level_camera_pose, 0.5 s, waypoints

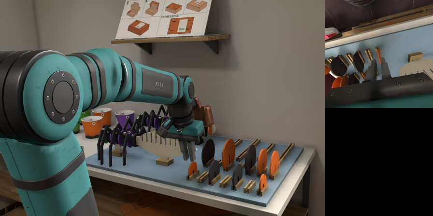R 62 385 998, 14 97 22, -84 0 54, 12. Camera 475, -1 22 97, 100 6 0
R515596499514597522416500554012

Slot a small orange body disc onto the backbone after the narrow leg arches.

R515607500514597522416500554018
